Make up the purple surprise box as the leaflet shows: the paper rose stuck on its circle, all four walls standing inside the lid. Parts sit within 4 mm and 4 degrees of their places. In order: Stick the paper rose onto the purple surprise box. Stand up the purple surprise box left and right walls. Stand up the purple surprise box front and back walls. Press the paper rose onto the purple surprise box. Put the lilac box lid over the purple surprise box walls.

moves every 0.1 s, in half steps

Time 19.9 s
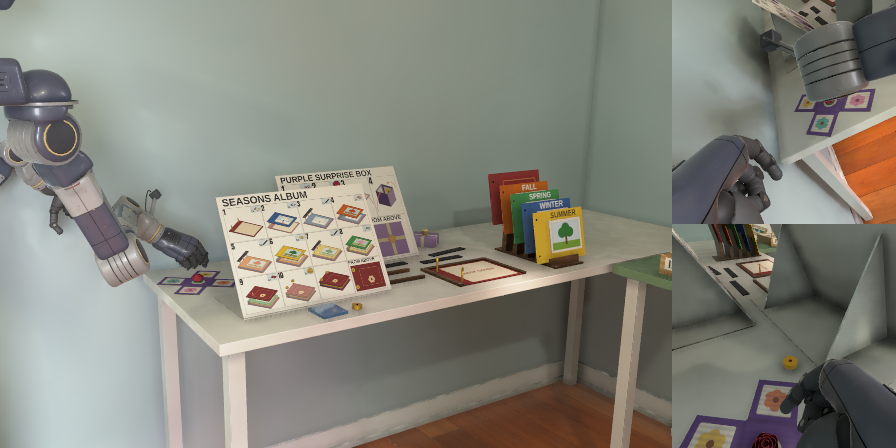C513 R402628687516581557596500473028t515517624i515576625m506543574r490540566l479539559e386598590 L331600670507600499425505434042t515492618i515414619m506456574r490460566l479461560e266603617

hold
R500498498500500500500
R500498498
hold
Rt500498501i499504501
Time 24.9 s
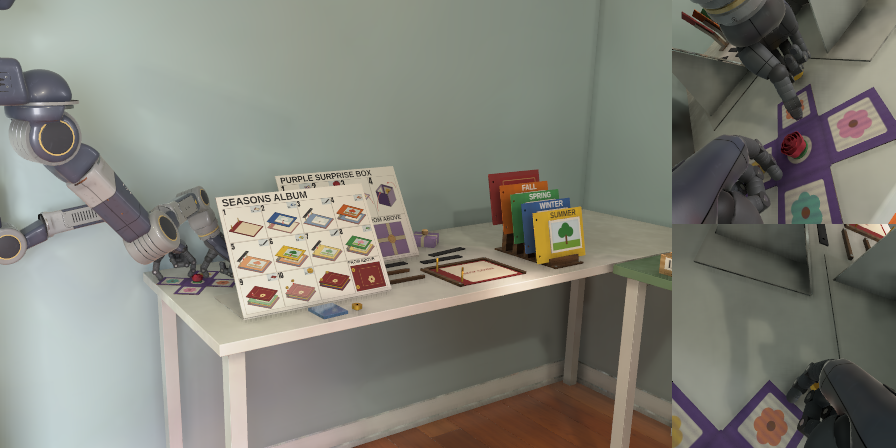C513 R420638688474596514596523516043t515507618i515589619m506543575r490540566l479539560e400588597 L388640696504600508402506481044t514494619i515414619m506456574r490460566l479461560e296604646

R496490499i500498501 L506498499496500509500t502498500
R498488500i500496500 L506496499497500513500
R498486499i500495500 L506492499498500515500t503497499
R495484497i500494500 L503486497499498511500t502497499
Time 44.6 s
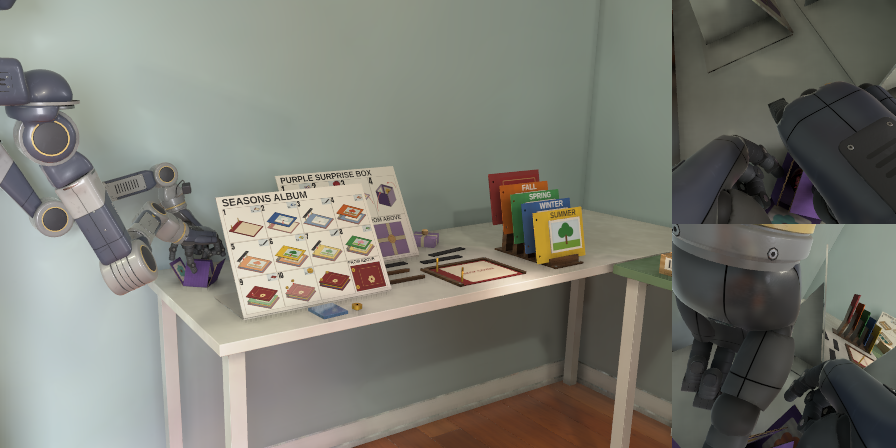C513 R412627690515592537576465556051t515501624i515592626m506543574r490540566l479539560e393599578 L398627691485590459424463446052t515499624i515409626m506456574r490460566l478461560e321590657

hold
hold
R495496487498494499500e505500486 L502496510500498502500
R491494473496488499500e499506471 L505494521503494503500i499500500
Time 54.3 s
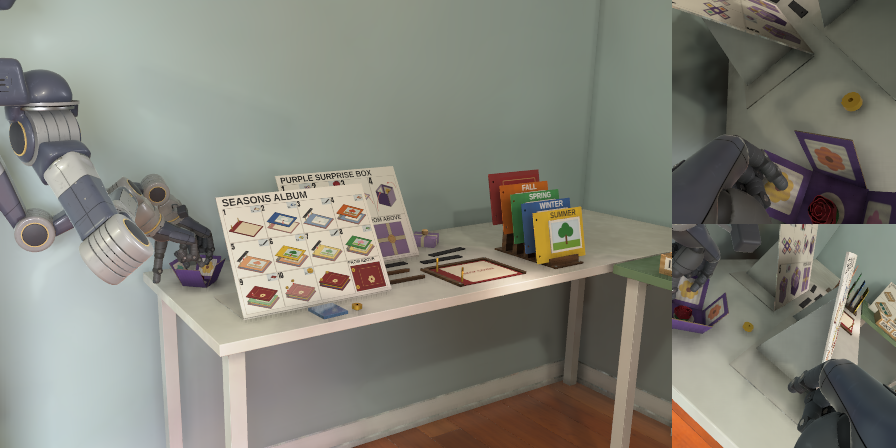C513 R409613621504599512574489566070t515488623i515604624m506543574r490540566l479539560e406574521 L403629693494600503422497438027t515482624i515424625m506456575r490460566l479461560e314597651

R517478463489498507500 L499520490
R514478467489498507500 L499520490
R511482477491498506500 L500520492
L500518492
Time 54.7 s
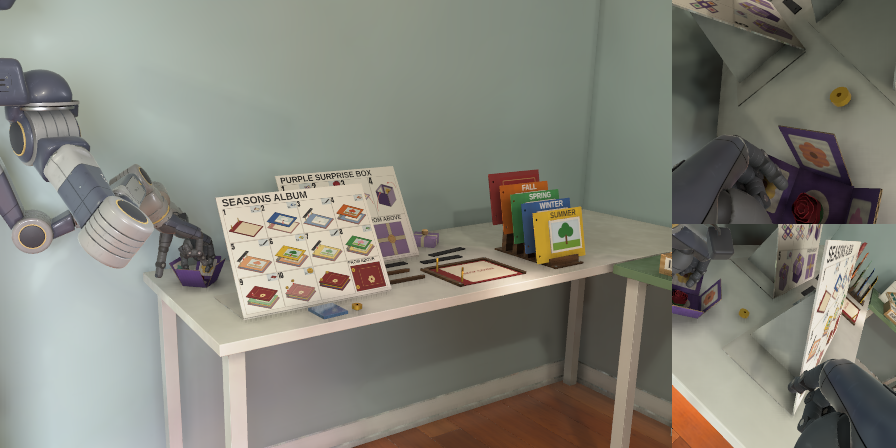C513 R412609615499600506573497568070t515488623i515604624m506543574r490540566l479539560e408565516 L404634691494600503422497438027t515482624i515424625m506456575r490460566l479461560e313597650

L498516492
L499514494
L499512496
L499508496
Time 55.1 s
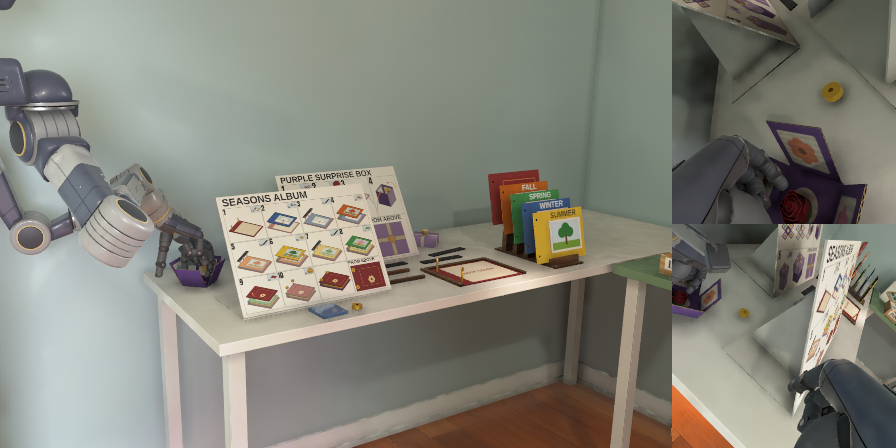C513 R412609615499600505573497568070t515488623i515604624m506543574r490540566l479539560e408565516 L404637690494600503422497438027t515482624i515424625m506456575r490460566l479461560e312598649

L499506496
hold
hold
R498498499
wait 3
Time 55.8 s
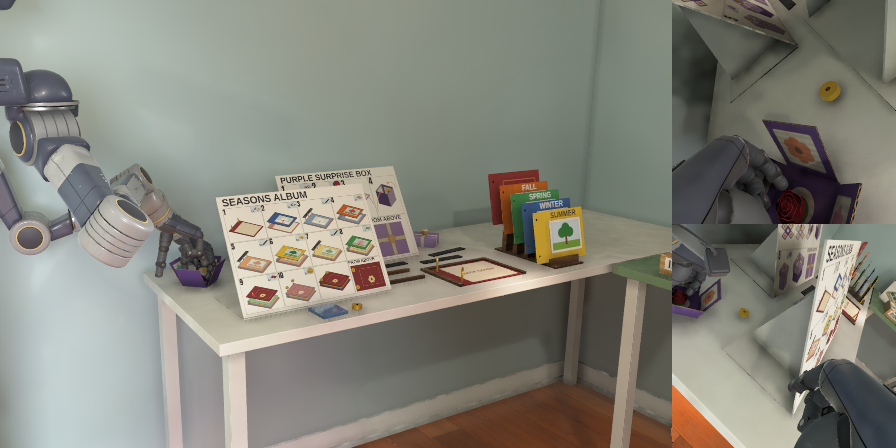C513 R412609615499600505573497568070t515488623i515604624m506543574r490540566l479539560e408565516 L404638690494600503422497438027t515482624i515424625m506456575r490460566l479461560e312598649

R496498501 L496496501
hold
hold
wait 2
Lt500492500i500507500
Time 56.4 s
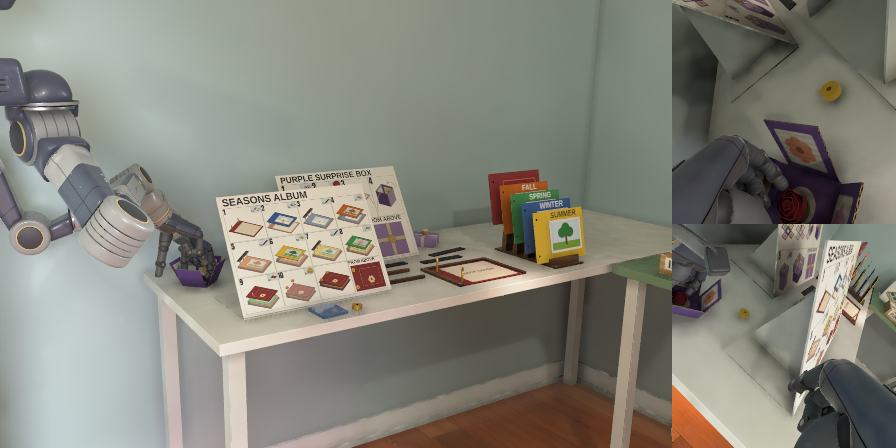C513 R412609615499600505573497568070t515488623i515604624m506543574r490540566l479539560e408565516 L404638690494600503422497438027t515482624i515424625m506456575r490460566l479461560e312598649

Lt500498500i500501500
Lt501493499i501507499m500500498r500500499l500500499
Lt500496500i500505500m499500500r499500500l501500500
Lt500497500i500504500
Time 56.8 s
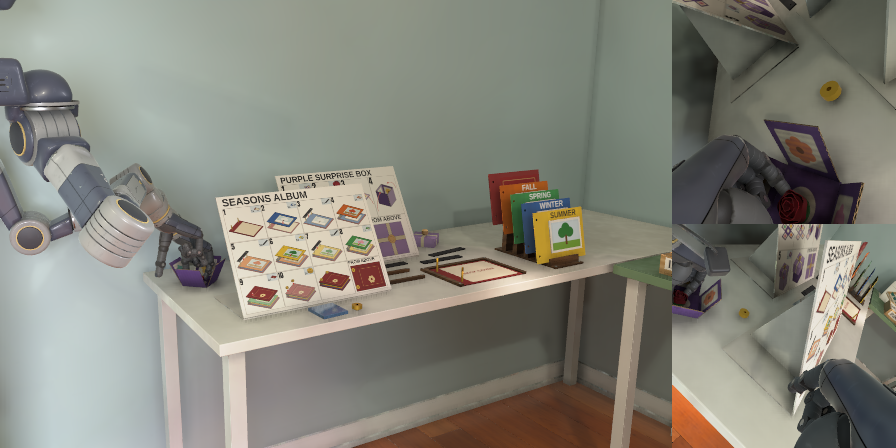C513 R412609615499600505573497568070t515488623i515604624m506543574r490540566l479539560e408565516 L404638690494600503422497438016t516475624i515431625m506457574r490460566l479461559e312598649

Lt499498501i499503501m500500501r500500501
Lt500497500i500504500
Lt500499500i500502500
Lt500493498i501508498m500500499r500499499l500500499
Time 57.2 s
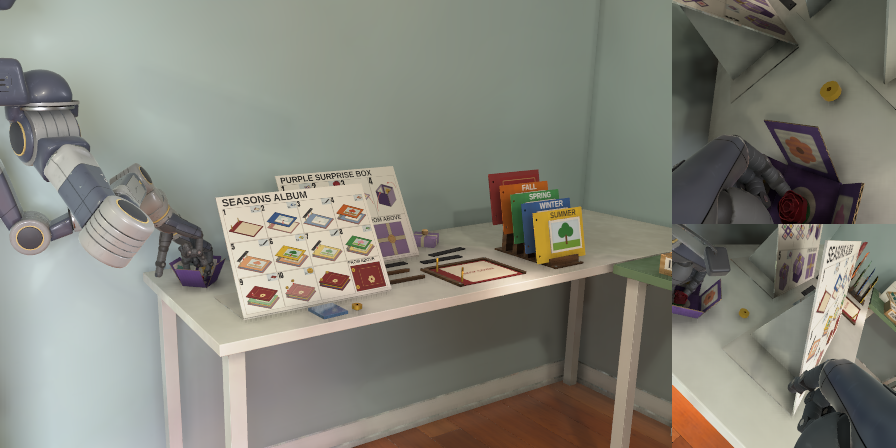C513 R412609615499600505573497568070t515488623i515604624m506543574r490540566l479539560e408565516 L404638690494600503422497438015t515474624i515433626m506457574r490460566l479461560e312598649

Lt501487497i502514496m500500497r500500497l500500497
Lt501483496i502517495
Lm500500497r500500497l501500497
Lt501483495i502517495m500500497r500500497l501499497
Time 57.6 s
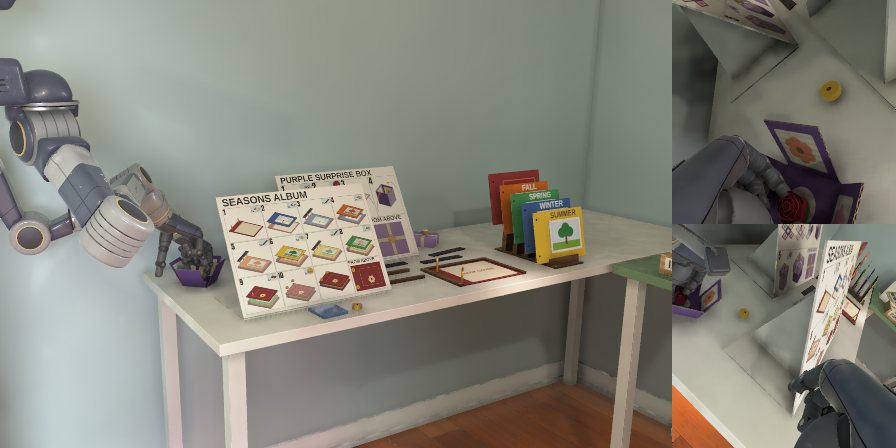C513 R412609615499600505573497568070t515488623i515604624m506543574r490540566l479539560e408565516 L404638690494600503422497438012t515473624i515434625m506457571r490460563l479461556e312598649

L498496499i503516495m500500497r500500497
L500494500t502484496i503515496m500500497r500500497l500500498
L502494500t501485496i502515496m500500497r500500497l500500498
L504496499m500500497l500500498
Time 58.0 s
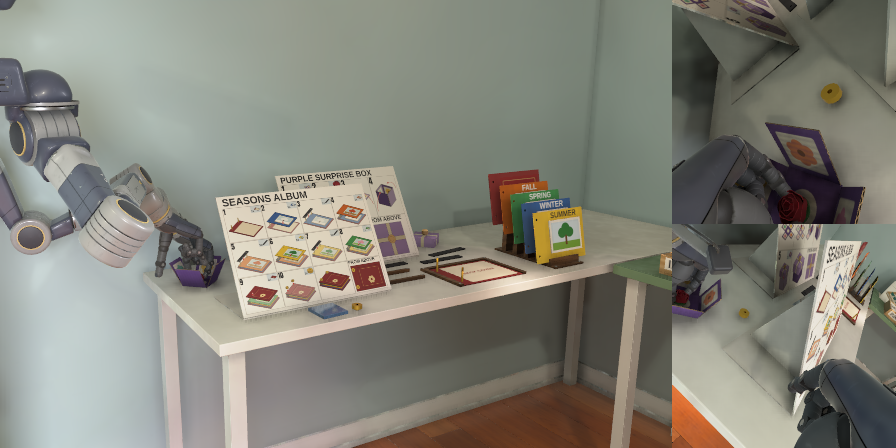C513 R412609615499600505573497568070t515488623i515604624m506543574r490540566l479539560e408565516 L405637690494600503422497438012t515472624i515434625m507456567r490460559l479460553e313598649

Lt502486497i502514496m500500497r500499498l500499498
Lt501487497m500500497
Lt501488497i502513497m500499498l500499499
Lt501489497i501512497r499499499l500499499
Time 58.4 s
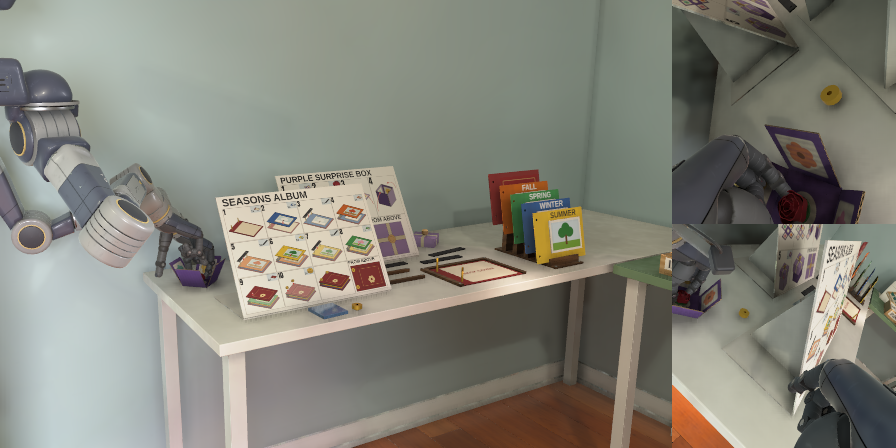C513 R412609615499600505573497568070t515488623i515604624m506543574r490540566l479539560e408565516 L405637690494600503422497438013t515472624i516434626m507456563r490459557l479459552e313597649

L498498500t501490497i501511497m500499499
L498500500t501491497i501510497r500499499
L498502500t501491498r500498499
L498506500t501489497i501511497
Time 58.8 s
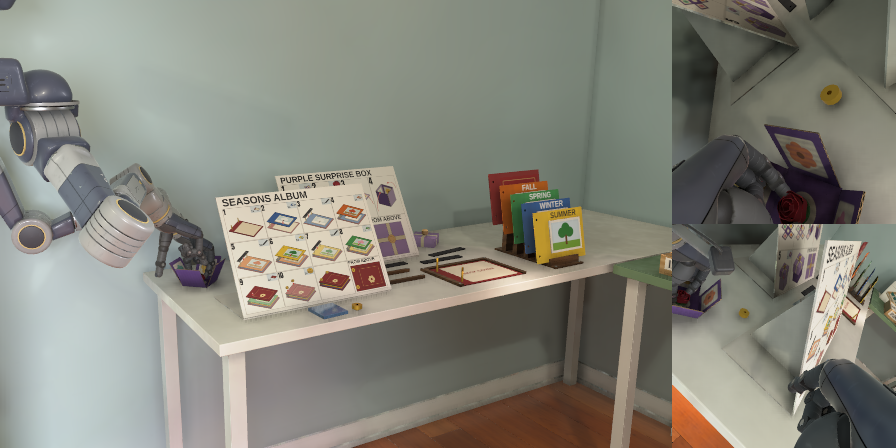C513 R412609615499600505573497568070t515488623i515604624m506543574r490540566l479539560e408565516 L405637690494600503422497438014t515473624i515434625m507455563r490457556l478459551e313597649

L498508500t502484496i503515496
L498506500t502483495i503516495
L496506501t502482495
hold
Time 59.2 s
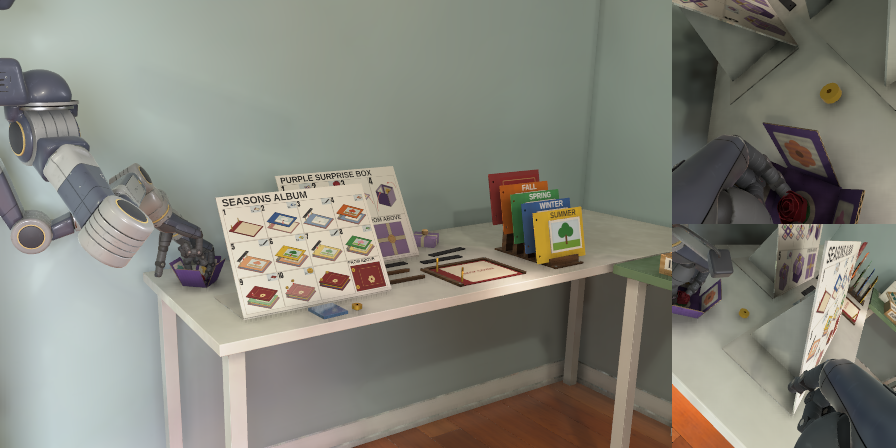C513 R412609615499600505573497568070t515488623i515604624m506543574r490540566l479539560e408565516 L405638690494600503422497438013t515473624i516435625m507455562r490457556l478458551e313597649

R498500500
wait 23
L498504499
L498502499t501487497i501511497
Lt500496499i500504499
Lt500501500i500499500
Lt500502500i500498500
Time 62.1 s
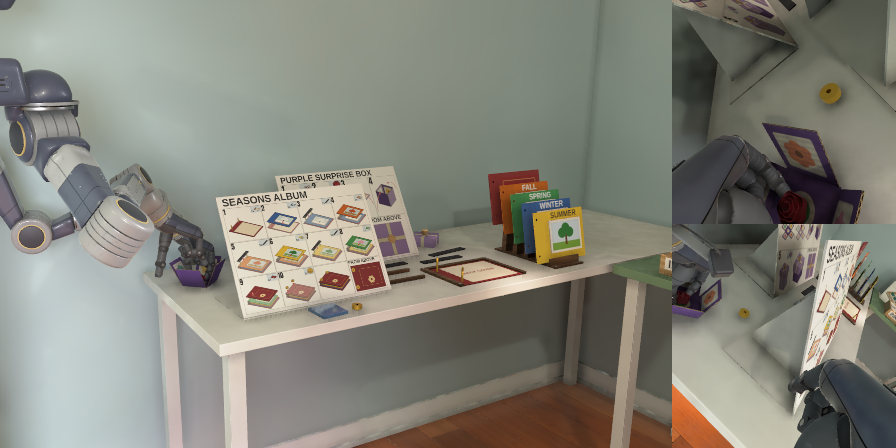C513 R412609615499600505573497568070t515488623i515604624m506543574r490540566l479539560e408565516 L405638690494600503422497438016t515475624i515433625m507455562r490457556l478458551e313597649

Lt500503500i500497500
L498498500t500504500i500496500
Lt500507500i500491500m500501505r500502504l500500503
Li500491500m500501506r500501503l500501503
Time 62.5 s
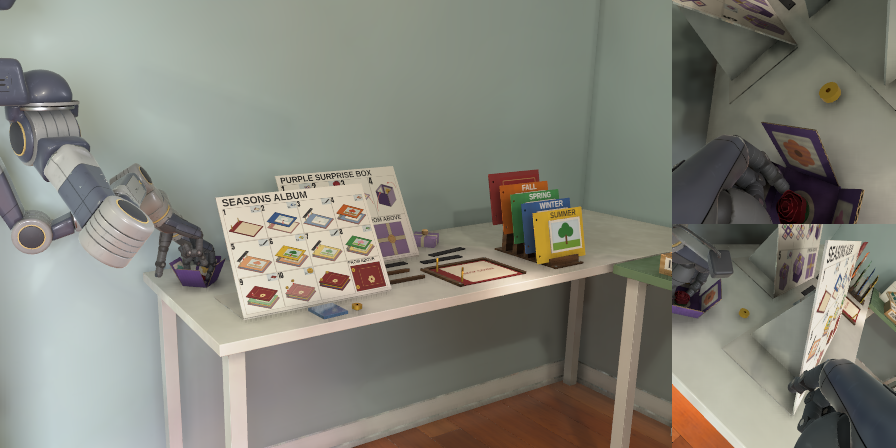C513 R412609615499600505573497568070t515488623i515604624m506543574r490540566l479539560e408565516 L405638690494600503422497438024t515480624i515426625m507456565r490458558l478459553e313598649

Li500495500m500500506r500502507l501502506
Li500499500m500500506l500501503
L498496499i500501500m500500505r500500504l500500503
L498484499m500500504r500500502l500500502
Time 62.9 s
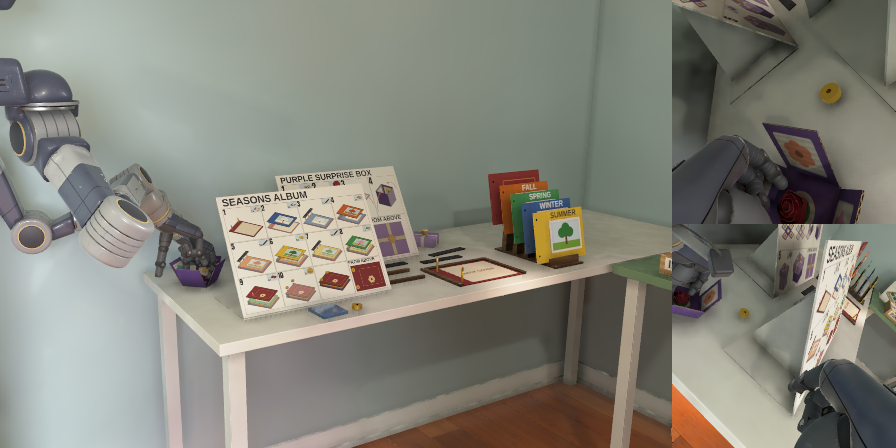C513 R412609615499600505573497568070t515488623i515604624m506543574r490540566l479539560e408565516 L405638690494600503422497438028t515483624i515424625m507456573r490459564l478460557e313597649

L498468500r500500502
L498446500
L494428500498500499500l501500501
L483420490494496493500
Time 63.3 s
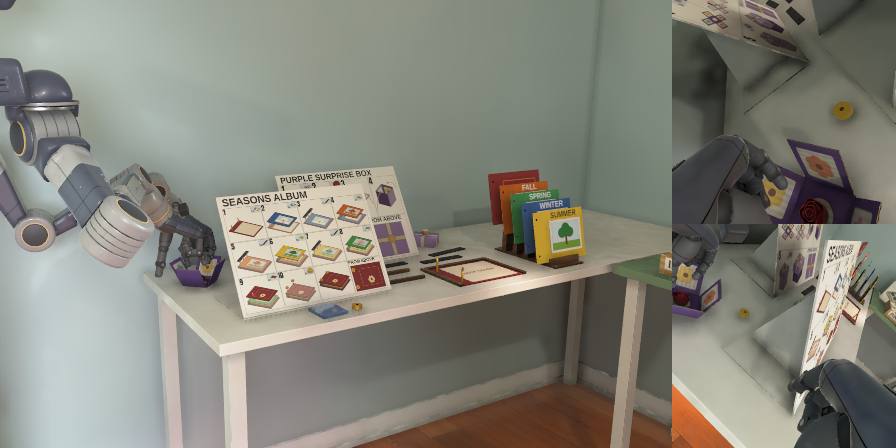C513 R412609615499600505573497568070t515488623i515604624m506543574r490540566l479539560e408565516 L405625690495600502422497437028t515483624i515424625m507456574r490459566l479460559e315596650

L470420481491490488500t500504500i500496500l500501501
L457428470487486483500
L444438461484484477500
L437446456483482475500
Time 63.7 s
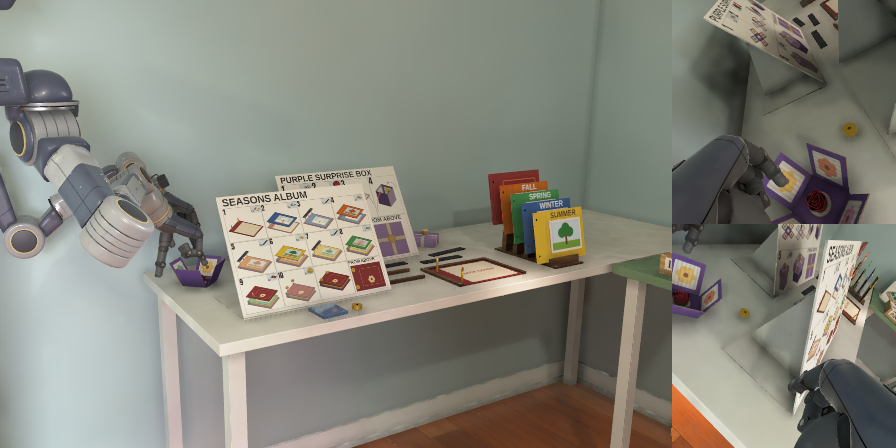C513 R412609615499600505573497568070t515488623i515604624m506543574r490540566l479539560e408565516 L395610682511599492430502429033t515486624i515420625m507456574r490459566l478461560e309600647

L436452452483482475500
L434458451481482476500
L431462449481482476500
L431466448481482476500
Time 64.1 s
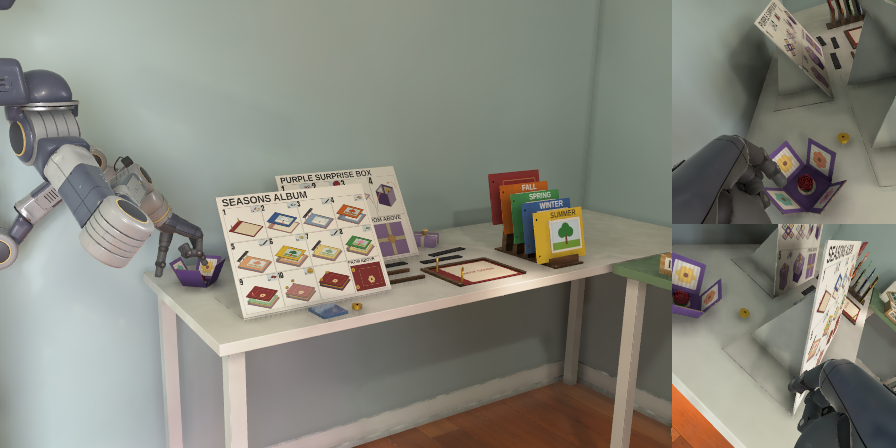C513 R412609615499600505573497568070t515488623i515604624m506543574r490540566l479539560e408565516 L382600671531593483441505420033t515486624i515420625m507456574r490459566l478461560e296605639

L431468448481482476500
L428470446483482475500
L428472446483482475500
L436476450484484477500
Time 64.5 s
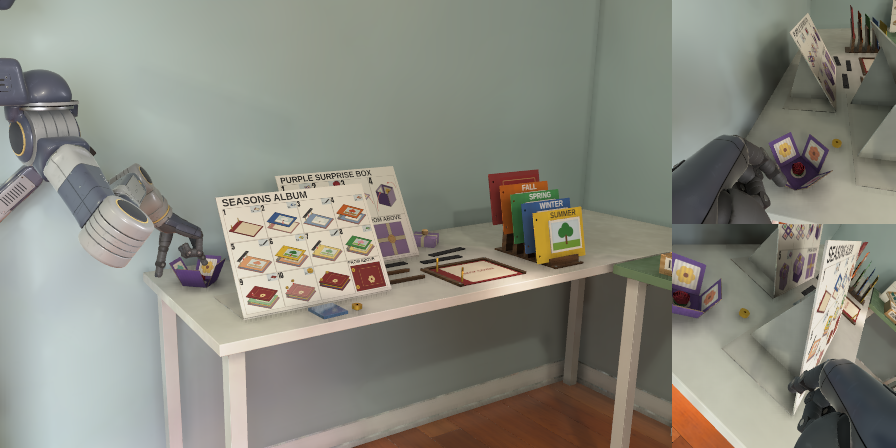C513 R412609615499600505573497568070t515488623i515604624m506543574r490540566l479539560e408565516 L367593659551583477454504412033t515486624i515420625m507456574r490459566l478461560e277606631

L445480456485488481500
L466488474491492488500
hold
hold
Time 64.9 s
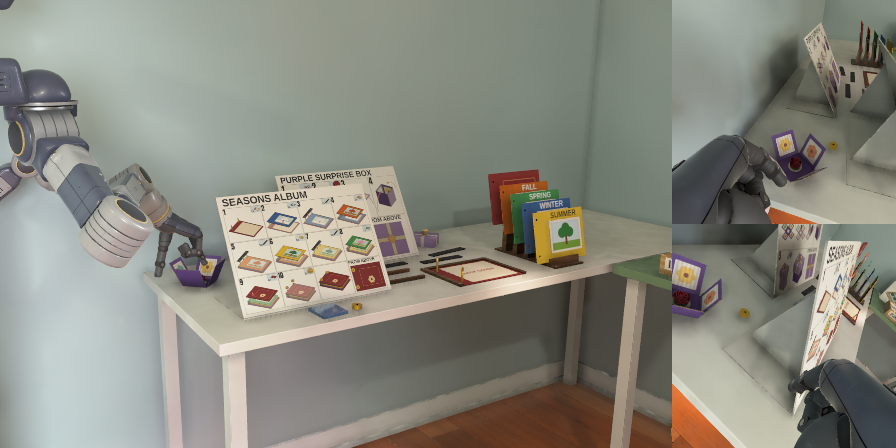C513 R412609615499600505573497568070t515488623i515604624m506543574r490540566l479539560e408565516 L362591655558578476458503409033t515486624i515420625m507456574r490459566l478461560e264604626

hold
hold
hold
hold
hold
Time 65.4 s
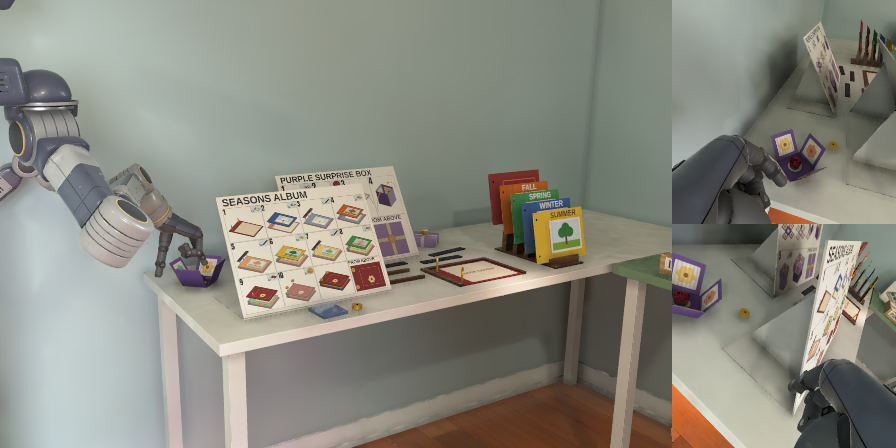C513 R412609615499600505573497568070t515488623i515604624m506543574r490540566l479539560e408565516 L362591655558578476458503409033t515486624i515420625m507456574r490459566l478461560e264604626

hold
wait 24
R498490499e502488500 L498490499e499490502
R498474499e502472500 L498476499e499476502
R496460499e502462501 L496460501e502464501
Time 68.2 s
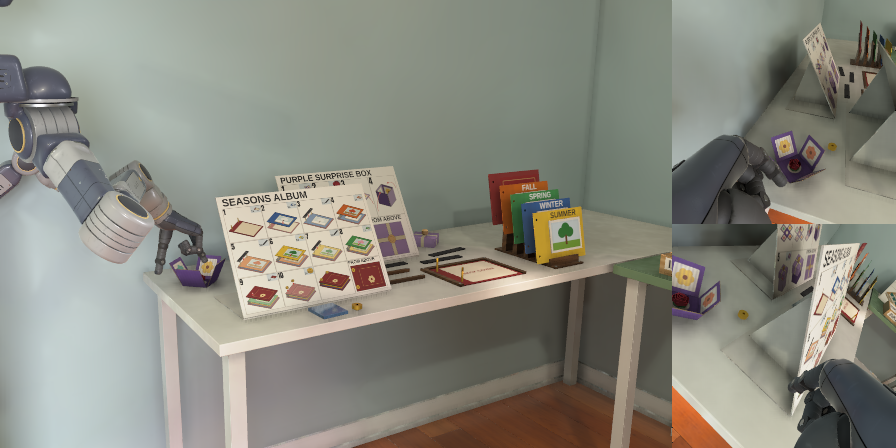C513 R412606615499600505573497568070t515488623i515604624m506543574r490540566l479539560e409562516 L362589655558578476458503409033t515486624i515420625m507456574r490459566l478461560e264602626

R496450499e503458503 L496450501e511462503
R498450500e502458501 L498452499e509462504
R500456500e500460502 L498456499e504462501
R500462498e500462500 L498460499e500460500
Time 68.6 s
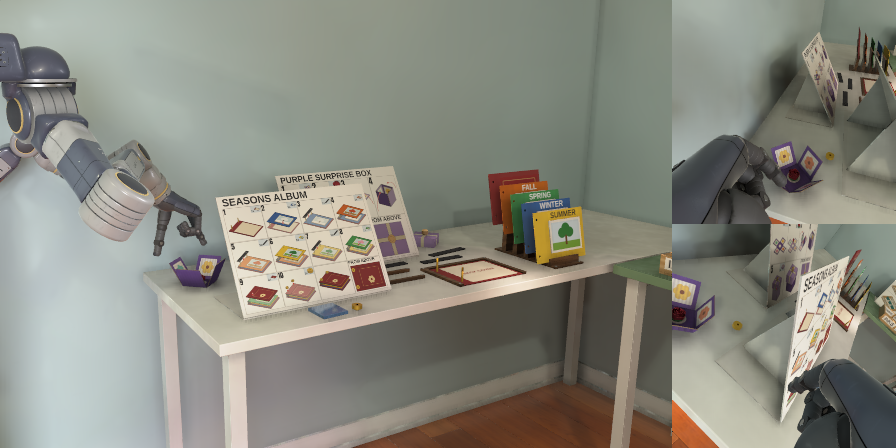C513 R412596615499600506573497568070t515488623i515604624m506543574r490540566l479539560e409553517 L362578655558578476458503409033t515486624i515420625m507456574r490459566l478461560e266593627

R498462499e500462500 L498462499e498460500
R498462499e500462500 L498464499e498460499
R498470500e496464499 L498472499e488458495
R498486500e496478499 L498486500e486470495
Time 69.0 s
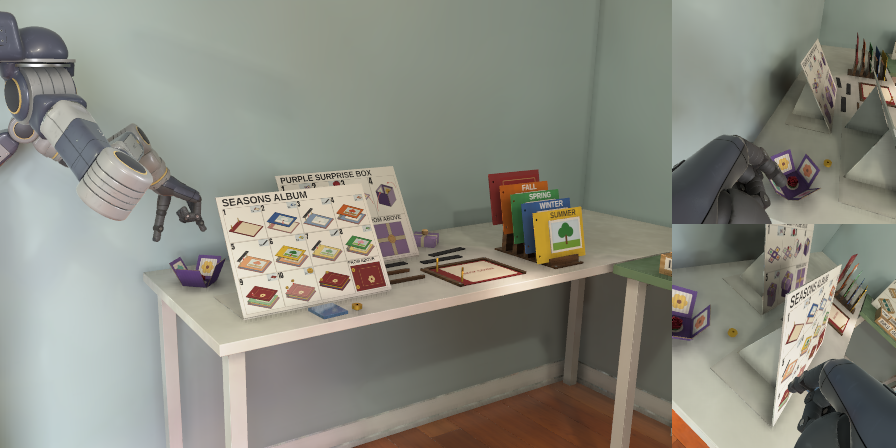C513 R412588615499600505573497568070t515488623i515604624m506543574r490540566l479539560e409545517 L362571655558578476458503409033t515486624i515420625m507456574r490459566l478461560e265585626

hold
hold
hold
hold
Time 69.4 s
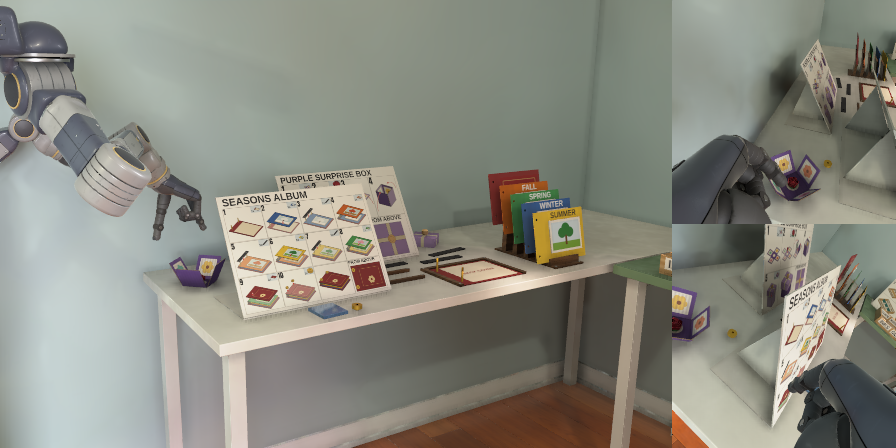C513 R412588615499600505573497568070t515488623i515604624m506543574r490540566l479539560e409544517 L362570655558578476458503409033t515486624i515420625m507456574r490459566l478461560e264583626

hold
L496498499 B500498501
B500493502
B499487504
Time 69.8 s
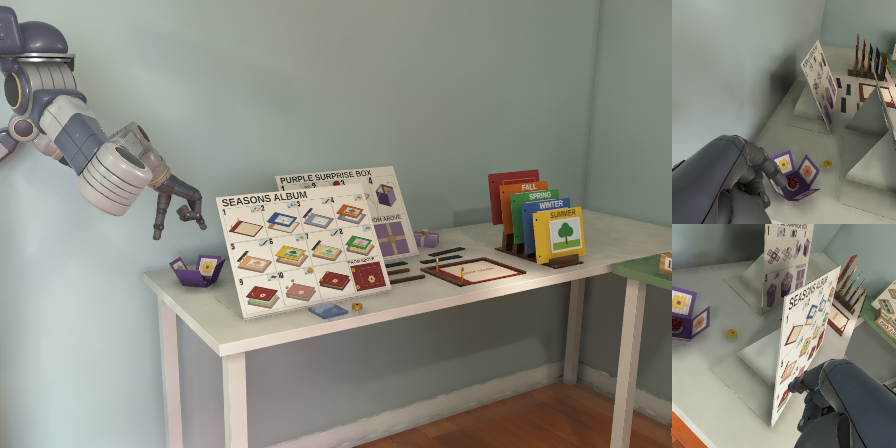C513 R412588615500600505573497568070t515488623i515604624m506543574r490540566l479539560e410544516 L362570655558578476458503409033t515486624i515420625m507456574r490459566l478461560e265583625

B498482506
B498476508
B498470510
B498464512
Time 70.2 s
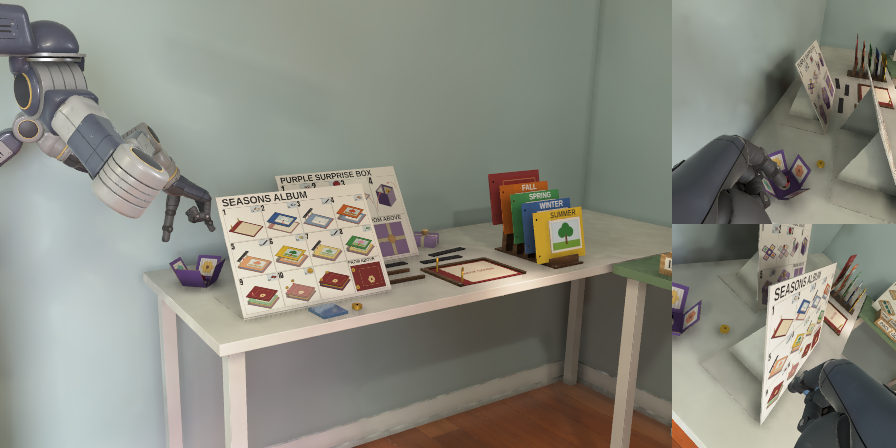C513 R419588610499600505571497570070t515488623i515604624m506543574r490540566l479539560e419544511 L368570648559578477461503408033t515486624i515420625m507456574r490459566l478461560e271583617

B498460514
B497455516
B497451517
B497447518
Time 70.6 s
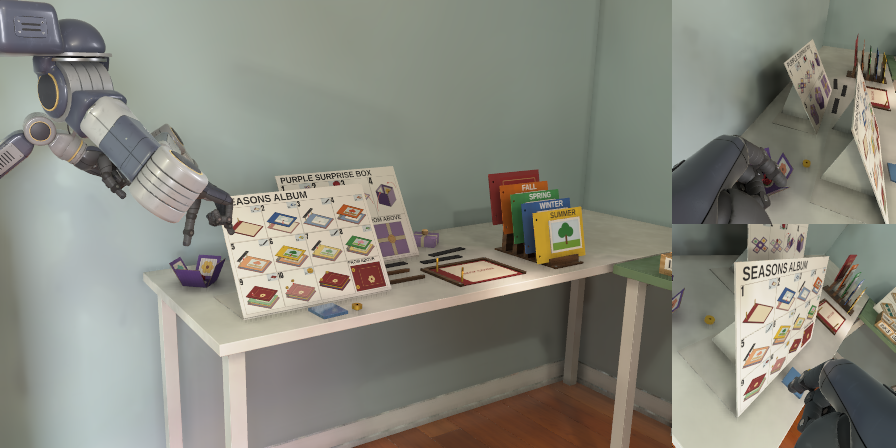C513 R432588602499600505568497573070t515488623i515604624m506543574r490540566l479539560e437544503 L380570638560578480465503406033t515486624i515420625m507456574r490459566l478461560e284583602

B497444519
B496441520
B496439521
B497437521
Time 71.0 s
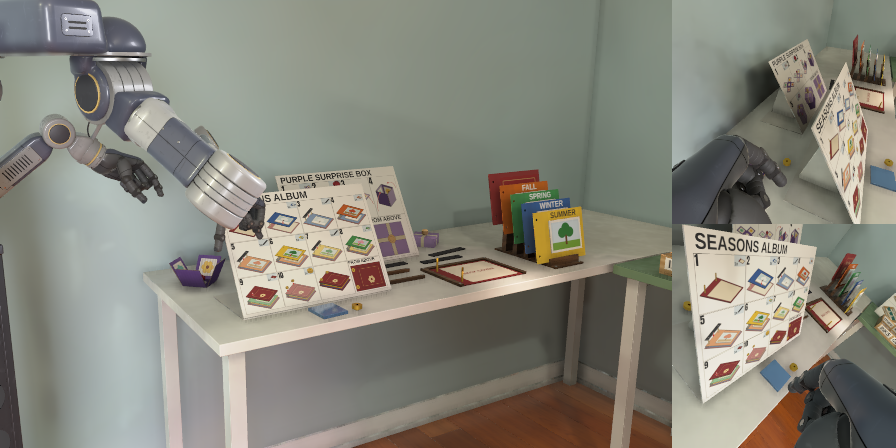C513 R450588591499600505563497577070t515488623i515604624m506543574r490540566l479539560e460544494 L395570624561578484471503404033t515486624i515420625m507456574r490459566l478461560e302583582

B497435522
B496434522
B496434522
B496435522
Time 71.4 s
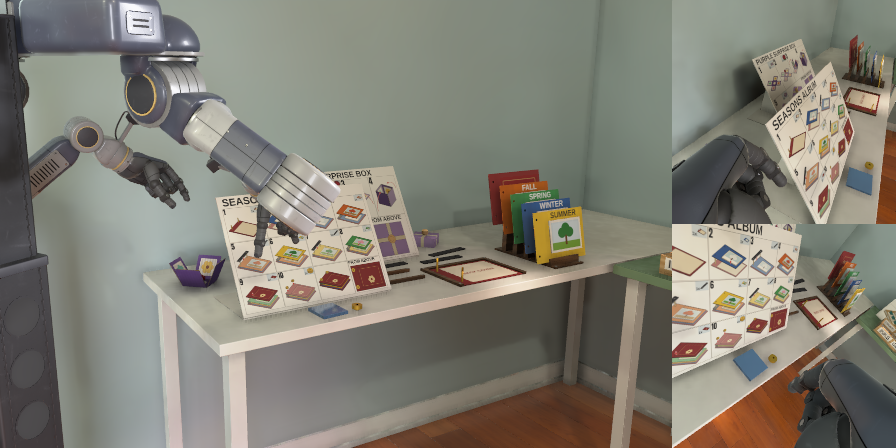C513 R471588581498600505558497581070t515488623i515604624m506543574r490540566l479539560e488544485 L414570611562578488478503403033t515486624i515420625m507456574r490459566l478461560e324583562

B496436522
B497437522
B497439521
B497442520
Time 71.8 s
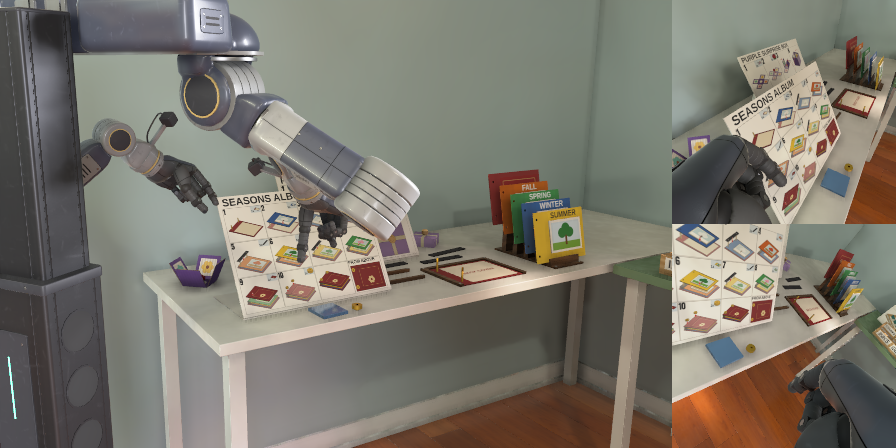C513 R491588573498600505552497585070t515488623i515604624m506543574r490540566l479539560e515544478 L433570599562578492484503401033t515486624i515420625m507456574r490459566l478461560e346583545

B497445519
R496498499 B497448517
B497452516
B497456515
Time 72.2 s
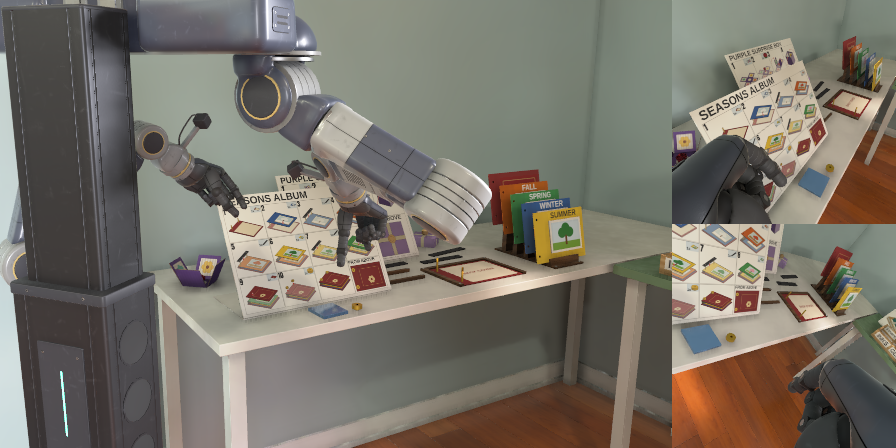C513 R509588567498600505548497588070t515488623i515604624m506543574r490540566l479539560e538544474 L449570590563578496490503401033t515486624i515420625m507456574r490459566l478461560e365583531

B497461513
B498466511
B498471510
B498477508
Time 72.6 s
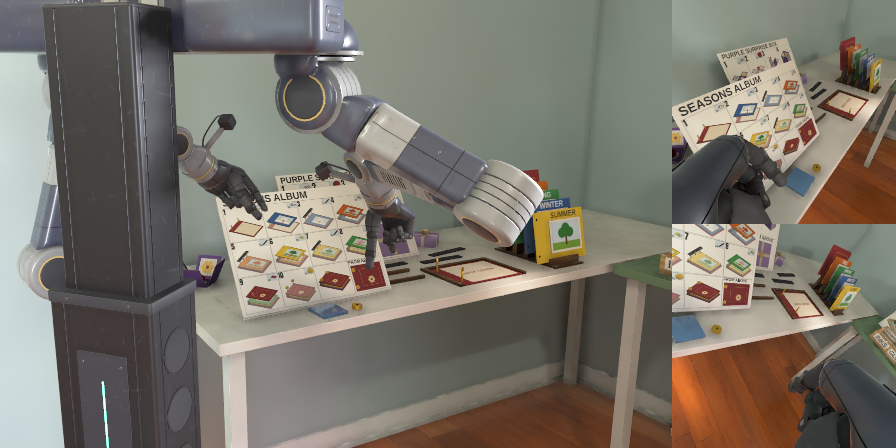C513 R521588564497600505544497590070t515488623i515604624m506543574r490540566l479539560e553544472 L460570584563578498493503400033t515486624i515420625m507456574r490459566l478461560e378583522

B499483506
B500489504
B500495502
B501497502
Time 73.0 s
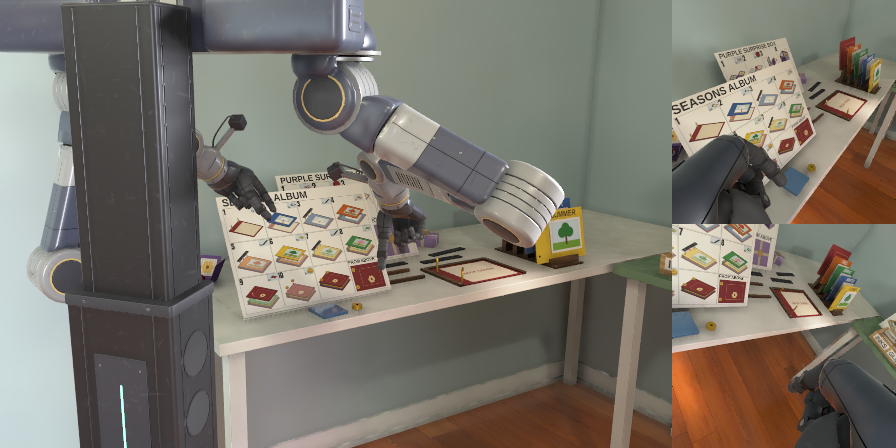C513 R525588563497600505543497590070t515488623i515604624m506543574r490540566l479539560e558544471 L464570582563578499495503400033t515486624i515420625m507456574r490459566l478461560e383583519

B503494505
B507488510
B511483516
B514477521
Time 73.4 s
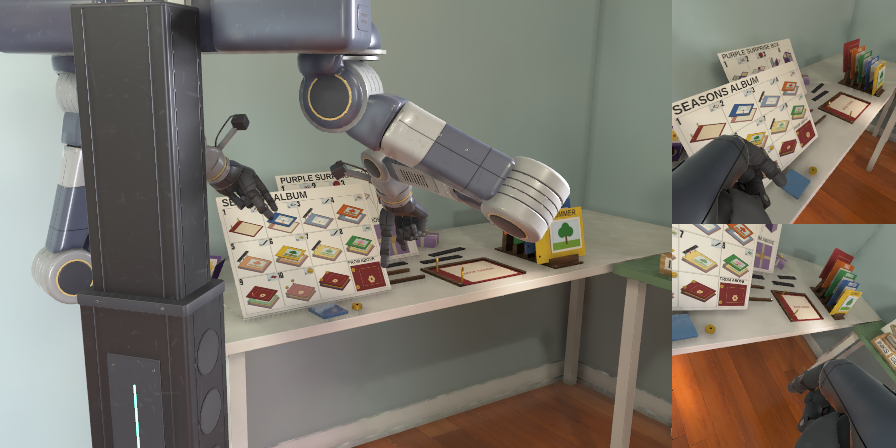C513 R527587567498600505540496591070t515488623i515604624m506543574r490540566l479539560e564544476 L466570584563578501498503400033t515486624i515420625m507456574r490459566l478461560e388583519

B517472525
B521467529
B524463533
B526459537
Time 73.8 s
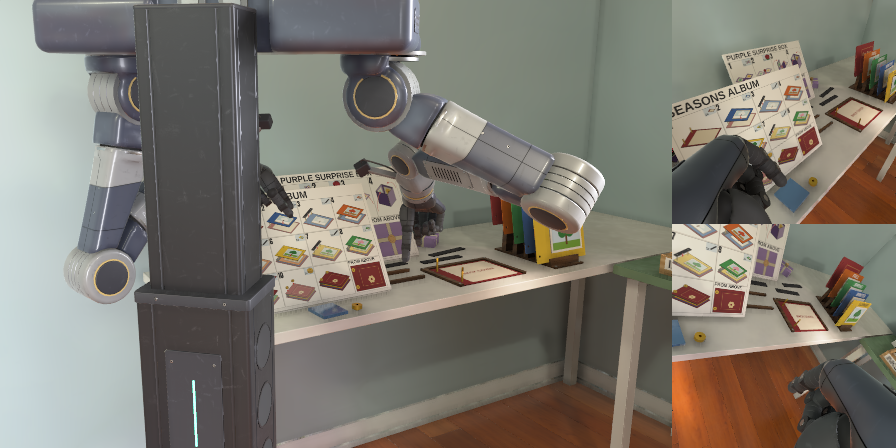C513 R537588579497600505532497595070t515488623i515604624m506543574r490540566l479539560e582544491 L475570590563578506506503400033t515486624i515420625m507456574r490459566l478461560e402583519

B529455541
B531451544
B533448546
B535446549
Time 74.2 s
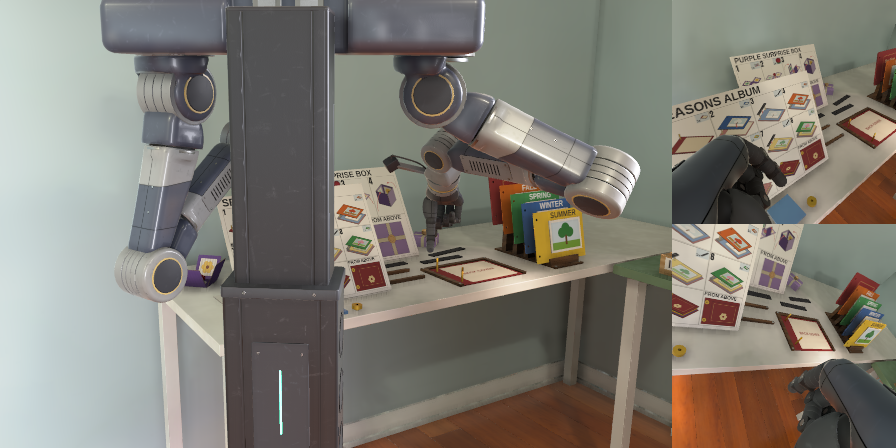C513 R550588598496600504519497598070t515488623i515604624m506543574r490540566l479539560e606544517 L486570601561578514520503402033t515486624i515420625m507456574r490459566l478461560e424583520

B537444551
B538443553
B539442554
B540441554
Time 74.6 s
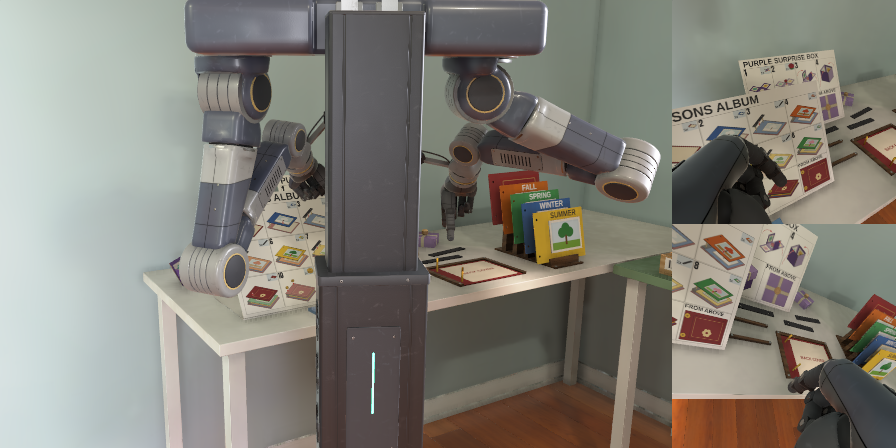C513 R561588623496600503503497600070t515488623i515604624m506543574r490540566l479539560e629544552 L498570616558578524535503406033t515486624i515420625m507456574r490459566l478461560e449583526

B540440554
B539440554
B538441554
B538443552
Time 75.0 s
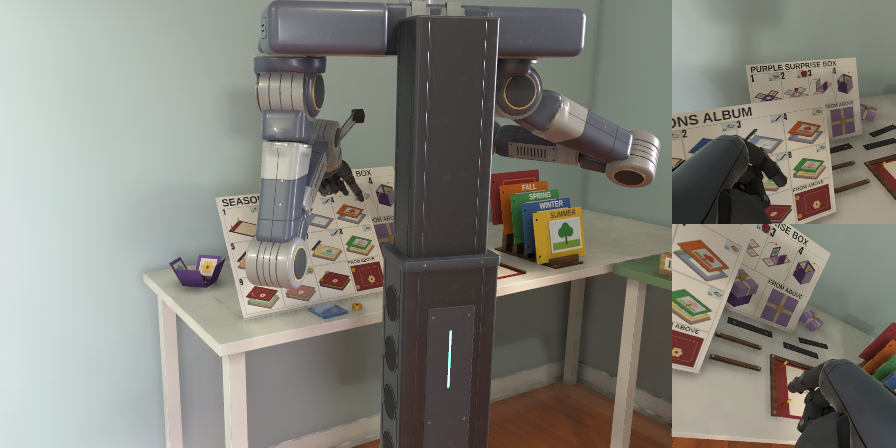C513 R569588651495600503486497599070t515488623i515604624m506543574r490540566l479539560e648544592 L508570633553578533550503414033t515486624i515420625m507456574r490459566l478461560e475583536

B537445550
B535447548
B533450546
B530453543
